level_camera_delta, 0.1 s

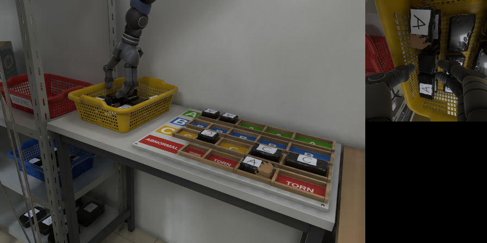R -233 317 1031, -31 95 0, 77 25 -58, 48, tips 0 -36 177, 15 34 178, -15 35 178. Base. Camera 398, 2 39 92, 100 -5 0

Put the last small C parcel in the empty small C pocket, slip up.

R499515500501499500501t500500500i500500500m500500500 B500500500
